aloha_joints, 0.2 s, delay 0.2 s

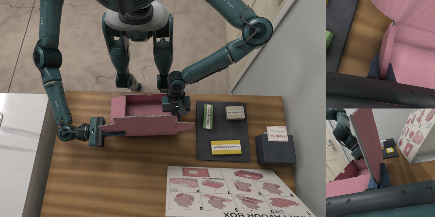R joints 51 16 -58 44 -37 73 -105, 549 2 110, -8 100 -3, 100 8 1, 2. L joints 81 48 -113 112 -138 61 -92, 473 207 24, 45 3 -89, 7 -100 0, 9. Torso joints 470. Base. Camera 724 186 920, -32 -4 -95, -5 100 -3
[1.414, 0.834, -1.978, 1.956, -2.408, 1.057, -1.611, 0.08, 0.894, 0.279, -1.007, 0.761, -0.637, 1.266, -1.830, 0.02, 0.470, 0.000, 0.000, 0.000]

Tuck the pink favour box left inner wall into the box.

[1.383, 0.817, -1.983, 1.922, -2.437, 1.043, -1.584, 0.06, 0.897, 0.268, -1.007, 0.744, -0.636, 1.278, -1.835, 0.00, 0.469, 0.000, 0.000, 0.000]
